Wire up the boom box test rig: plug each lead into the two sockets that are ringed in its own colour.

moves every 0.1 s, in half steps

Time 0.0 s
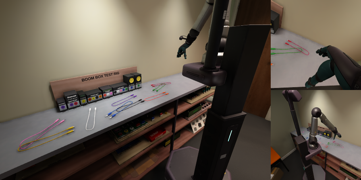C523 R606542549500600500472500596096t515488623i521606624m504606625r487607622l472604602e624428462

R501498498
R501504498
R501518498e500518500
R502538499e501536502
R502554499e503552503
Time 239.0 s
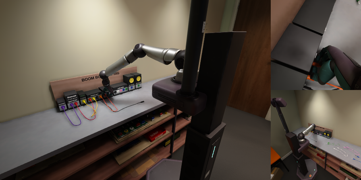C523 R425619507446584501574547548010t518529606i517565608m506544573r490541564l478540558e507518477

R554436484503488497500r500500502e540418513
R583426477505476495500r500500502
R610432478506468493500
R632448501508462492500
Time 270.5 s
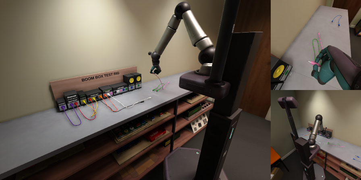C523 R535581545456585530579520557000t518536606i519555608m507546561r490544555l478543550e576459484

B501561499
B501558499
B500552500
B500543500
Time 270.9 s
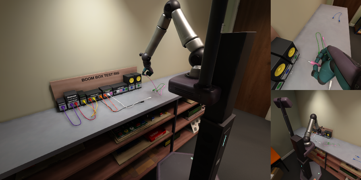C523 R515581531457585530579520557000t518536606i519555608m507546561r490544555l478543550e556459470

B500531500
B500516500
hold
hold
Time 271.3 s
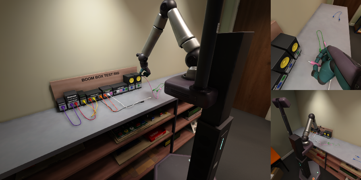C523 R511581528457585530579520557000t518536606i519555608m507546561r490544555l478543550e549459465

hold
hold
hold
hold
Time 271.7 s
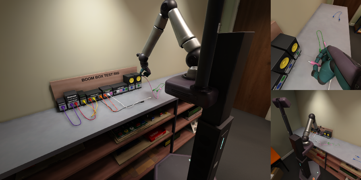C523 R511581528457585530579520557000t518536606i519555608m507546561r490544555l478543550e550459465

hold
hold
hold
R482510489498500501500
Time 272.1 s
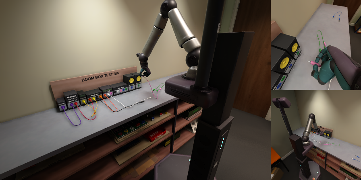C523 R511581528457585530579520557000t518536606i519555608m507546561r490544555l478543550e550459465

R456522478493500502500
R421540462488498505500
R397552451483498508500
R380560445481496509500
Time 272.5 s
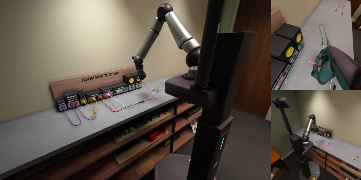C523 R497588522454585524578526556000t518536606i519555609m507546561r490544555l478543550e544463468

R373564441481496509500
R374564439481496509500
R374564439481496509500t502516491i504484488m500499501r500500501l500499501
R374564439481496509500t502513493i503486490
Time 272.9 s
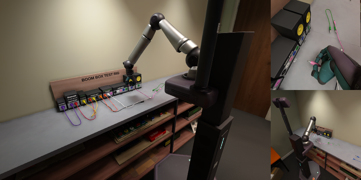C523 R475599511449585513575536555000t518536606i519555609m507545562r490543555l478542550e535474473

R375564441481496509500m500500501
R379566449483494508500t502516491i504484488e439590512
R387566459485496508500t502519489i504481485e442594509
R403568482490496508500t503521486i505479482e448596509
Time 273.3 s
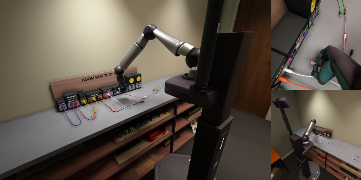C523 R454611503445584504572545552000t518536606i519555609m507545563r490543556l477542551e524489476

R424568504493498504500t504524484i506477480e458594509
R449558519t504526481i506475477
R466544520t504527480i507474476
R482524514
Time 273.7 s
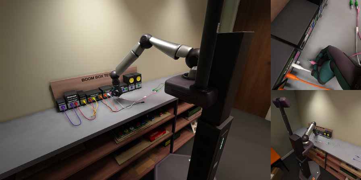C523 R445620505445583501572547552000t518537606i519556609m507545563r490543556l477542551e518503477

Rt503523484i506476479r500500499
Rt502519488i505479483m500501498r500501498l500501499
Rt502515491i504483487l500501498
Rt501512494i503486490m500500499l501501499
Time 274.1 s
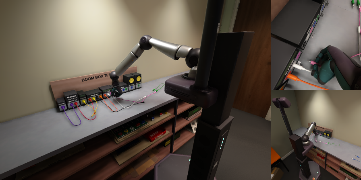C523 R444621505444583502572547552000t518536606i519555609m507546561r490544554l477542549e518506477

Rl501500500
Rt501512493m500499501r500500501
R504498499
R506498502
R508498502
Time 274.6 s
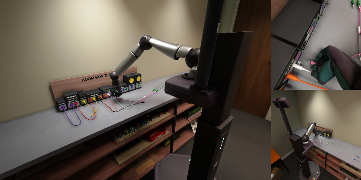C523 R444621506444583502572547552000t518536606i519555609m507545562r490544555l478542550e518505477

hold
hold
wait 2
R502498501
R495498509
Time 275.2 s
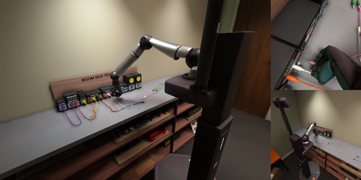C523 R445621506444583502572547552000t518536606i519555609m507545562r490544555l478542550e518505478

R488498520498500499500
R482496528496500499500
R481496530497502497500
R488496522
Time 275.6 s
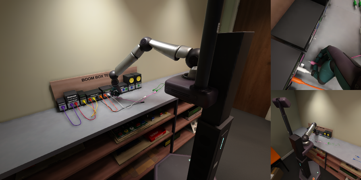C523 R442621510445584500572547551000t518536606i519555609m507545562r490544555l478542550e518509479

hold
hold
hold
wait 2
R499498502498500499500
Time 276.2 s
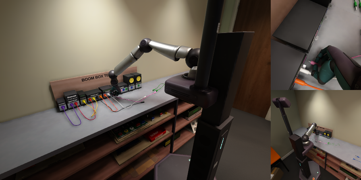C523 R441621511446584501573547550000t518536606i519555609m507545562r490544555l478542550e518510479

R499496504494500498500
R497496505
R498498508
R496498507
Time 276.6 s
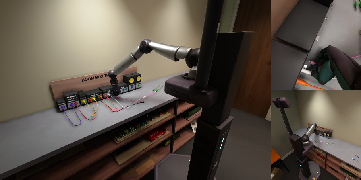C523 R440621512447584498573547549000t518536606i519555609m507545562r490544555l478542550e518512480

R496498507
R495496509500502500500
R495498509501504498500
R497498510499506498500
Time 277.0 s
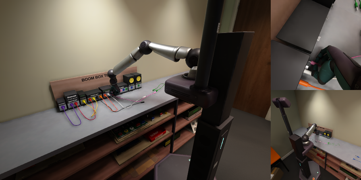C523 R439621513447585499574547548000t518536606i519555609m507545562r490544555l478542550e518514480

R495496511497508497500t502514493i503484488m500500501r500499500l501499501
R494494513494510498500t503517491i504482485
R494494515494510498500t504519489i505480483
R494496513496510499500t504522486i505478480
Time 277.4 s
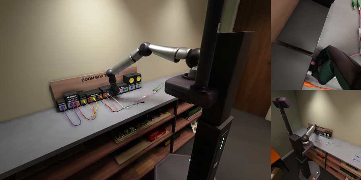C523 R438620514448586499577547543000t517536606i519555609m507545563r490543556l478541551e517517480

R496496515499508498500t505525484i506476478
R495496517499508498500t506527481i507474475
R492496521t506527482
R492494523498506499500t506526482
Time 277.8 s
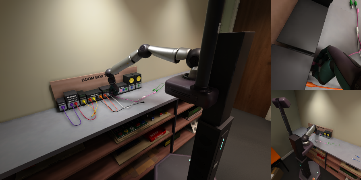C523 R437620515450586500579546540000t515537605i518556609m507545563r490543556l478541551e516520479

R491494525t506526480i507474477
hold
hold
R502498509505492503500
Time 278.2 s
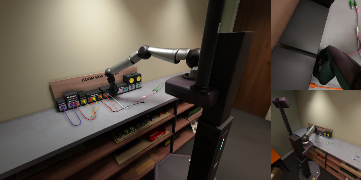C523 R437620516450587500580546538000t514538605i518557609m507545563r490543556l478541551e515522479

R505500503509484506500
R506500500509482506500
R509502498507486506500
hold
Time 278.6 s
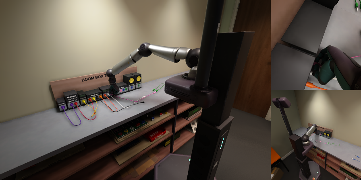C523 R437620516447585499575547547000t516538605i518557609m507545563r490543556l478541551e517518480

hold
hold
hold
Rt502514492i503484490
Rt499500500i500499500
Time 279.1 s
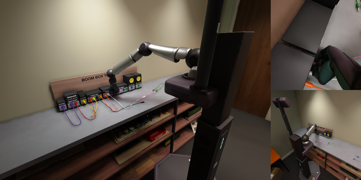C523 R437620516447585499574547548000t516537605i519556609m507545563r490543556l478541551e517517480

Rt500498500i500502500
Rt500496500i499505500
Rt501492501i499509499m500499503r500499502l500499501
Rt501491502m500499507r500497503l500499503
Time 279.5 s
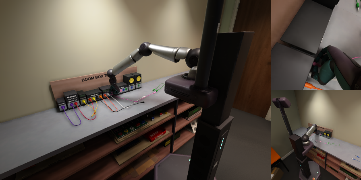C523 R437621516447585499574547548008t516530606i518563608m507544564r490542557l478541551e517517480

Rt501495501i499504499m500498507r500498506l501498506
R502496499t501500500m500499507r500499504l501499505
Rm500500505
Rr500500502l500500502
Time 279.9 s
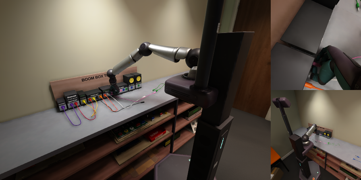C523 R437621516447585499574547548011t517528606i517565608m507543573r490541562l479539556e517517480

R506492500t500501500i500499500
R510484501r500500502l500500502
R523466498501506498500m500500501r500500502
R538448491503518495500r500500502l500500502
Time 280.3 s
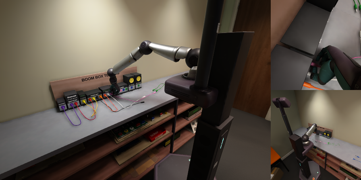C523 R439618516447585500575547547010t517529606i518564608m507543574r490541564l478539559e518514481

R554434475505538491500r500500502e504426478
R568432456508560486500
R580442441509574482500
R591456438508582477500
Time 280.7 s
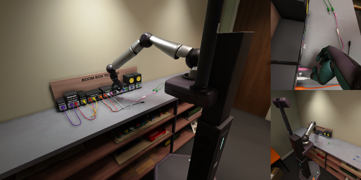C523 R451607510457588520590539521010t517529606i518564608m507543574r490541566l478539560e518502476

R600470438504586476500
R605480441502586476500
R607488442499586475500
R607498442497586474500
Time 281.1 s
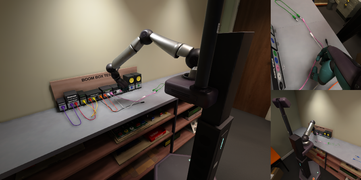C523 R469604500484592536593526475010t517529606i518564608m507543574r490541566l478539560e518497473

R608508444492588475500e520516534
R608516444490588477500e537530562
R608524446487586478500e560544587
R608532446485586479500e578558602
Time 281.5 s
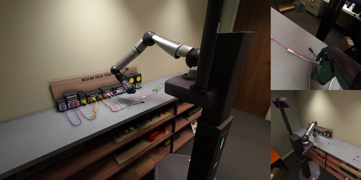C523 R487607491514594532572512432010t517529606i518564608m507543574r490541566l478539560e523500481

R600542450484580483500e590568603
R589556456485572486500e589578592
R567564466488554491500e571578569
R539562479491532495500
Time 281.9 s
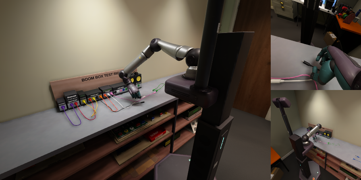C523 R502617484531594515541501409010t517529606i518564608m507543574r490541566l478539560e538511497

R517546490
R505524497
R502510501500500500500
R502502501
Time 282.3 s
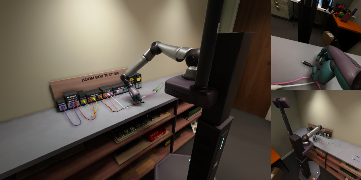C523 R503621483532594513538500407010t517529606i518564608m507543574r490541566l478539560e540517499

hold
hold
R521508508500496500500
R536520514500494500500
R543530516500494500500
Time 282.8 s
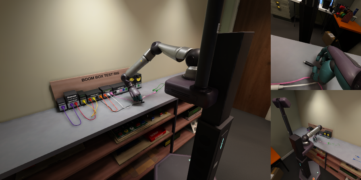C523 R505623484532594513539500408010t517529606i518564608m507543574r490541566l478539560e540517499

R534534511
R521534506500496500500
R510532503
R504522501
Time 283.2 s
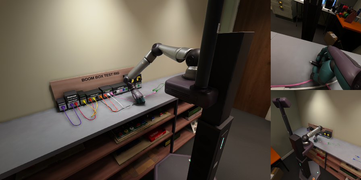C523 R509628486532594514541499409010t517529606i518564608m507543574r490541566l478539560e541520500

hold
hold
hold
Rt500505500i501495500
hold
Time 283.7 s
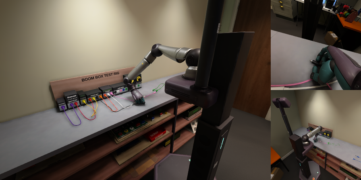C523 R509630486531594514542500409009t518530606i518564608m507543574r490541566l478539560e541521500

hold
Ri500495500
hold
Rt500498500i499500500
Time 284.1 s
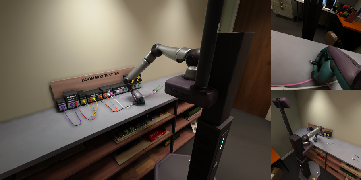C523 R509630486531594514542500409002t518534606i518558608m507543574r490541566l478539560e541521500

Rt500499499i500499499m500500499l501500499
Rt500502499i501497498m500500497r500500497l501500497
R502502499t500504499i501496498
Rt500504499m500500497r500500497
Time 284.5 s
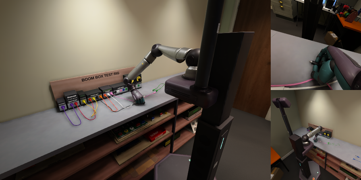C523 R509630486531594514542500409001t518534605i519557607m507544572r490540563l479539557e541521500

Rt500505499i500495499m500500497r500500497l501500498
Rm500500497l501501498
Rm500500497r500500497l501501498
Rt500506498i501495498m500500497r500500497l500500498
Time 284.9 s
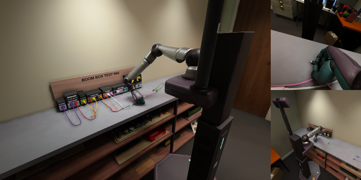C523 R509630486531594514542500409001t518534606i519556607m507544568r490540561l479540555e541521500

Rm500500497l500500498
Rm500500497r500501497l500500498
R502500499t500508496i501492496
R502492499t502517491i503484491m500501499r499502499l500501499
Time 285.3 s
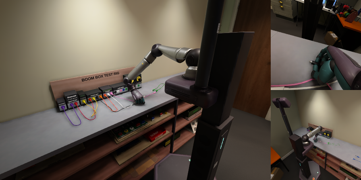C523 R509630486531594514542500409000t518535605i519556607m507544565r491541557l479540552e541521500

R503480495502498501500t504526483i506477483
R506462477502486501500m500501499r499501499
R508448455504470499500t503522486i505479485m500501498r500501498l500501499
R507438427506450500500t502518489i504482488m500500497l500501498
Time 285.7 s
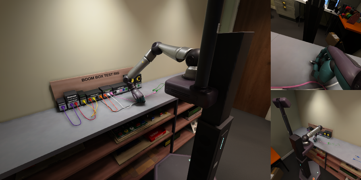C523 R510625483530594517548501412000t518536606i519556608m507545564r490542556l478541552e541516499

R503432414511436499500t502514492i503486491m500501497r500501498
R489422418512424501500t502513493i503487492m500500499
R473412433512420501500r500501500
R456402455512420503500
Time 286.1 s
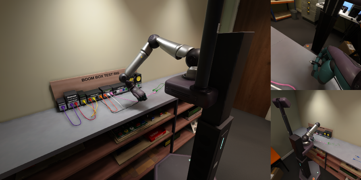C523 R508613470519592533579506439000t518536606i519556608m507545561r490543555l478542550e532503490

R447400473512424503500
R439398488511424505500
R432404500511422505500
R423420523511418507500
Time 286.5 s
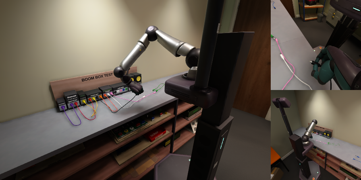C523 R497596467499590544597511480000t518536606i519556608m507545561r490544555l478542550e527490479

R417438546508416508500t501515492i503485491m500500501l500500501
R415448570508416510500i503486491
R413450584505416512500
R414466597500422515500t503518489i504483488
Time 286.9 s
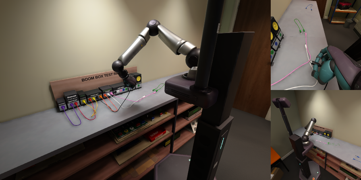C523 R481586477473587540595516528000t517536606i519556608m507545562r490544556l478542551e530483476

R418490604493430519500t503520487i504480486
R431536603484450521500t504523484i505478483
R447576597476470518500t504525482i506476481
R459606590471484517500t504527479i506475478
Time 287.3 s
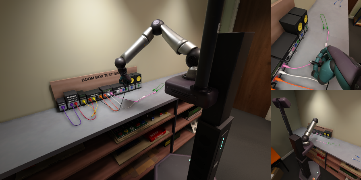C523 R467589493454586522578528556000t518536606i519556608m507545562r490544556l478542551e537484483

R465618584469492516500
R465616577471494515500
R464608571475496514500t505527480
R461594560483498510500
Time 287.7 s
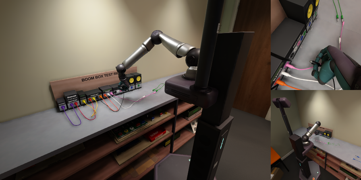C523 R460608506446584505573543554000t518537606i519556608m507545562r490544556l478542551e538500493

R462582550
R468562535
R475544524
R488524515
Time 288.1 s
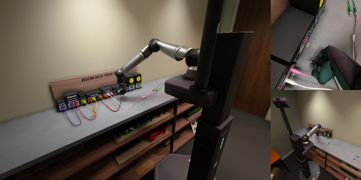C523 R454620513445583502572547552000t518537606i519556608m507545562r490544556l478542551e535512495

Rt503523483i505477481
Rt503520487i505480485m500501498r499501498l500501499
Rt502516491i503483489l500501498
Rt502512493i503486491r500500499l500500499
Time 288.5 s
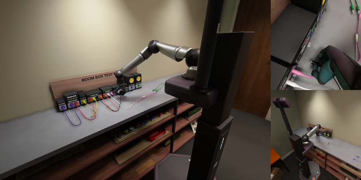C523 R453621513444583502572547552000t518536606i519556608m507546561r489544555l477543550e534514495

Rm500500501
hold
hold
Rm500499501r500500501l501500501
hold
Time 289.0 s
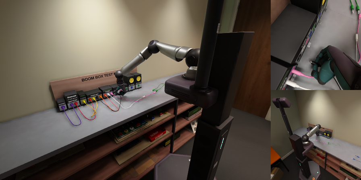C523 R453621514444583502572547552000t518536606i519556608m507545562r490544555l478542550e534514495

R496498507498498499500
R484496521496498499500
R478494529495498497500
R475494531495498497500
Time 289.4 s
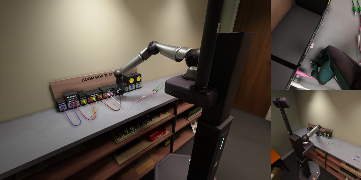C523 R450621517445584500572547552000t518536606i519556608m507545562r490544555l478542550e534516495

R483496524495498497500
R487496519
R492498512
R495498511
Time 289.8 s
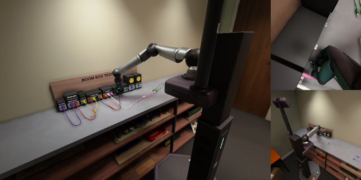C523 R448621520447584498572547551000t518536606i519556608m507545562r490544555l478542550e532520494

R495498509500502500500
R495496509499508498500
R495494509497512497500
R495494511495512497500t502516491i504484489
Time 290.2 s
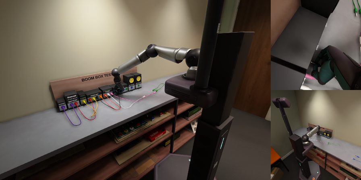C523 R447620521448585499575546548000t517536606i519556608m507545562r490544555l478542550e531521493

R496496514494510498500t503519489i504482487
R494496515496508499500t504522486i505479484
R493496517498506499500t505524484i506477482
R491496518498506499500t505526481i506475479
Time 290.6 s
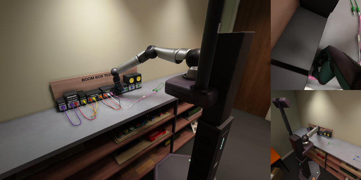C523 R446620522449586499577547543000t516536606i519556608m507545562r490544555l478542550e529523492

R490496520498506499500t506527481i507474478
R490496522
R493496519500504500500
R496494515500502500500
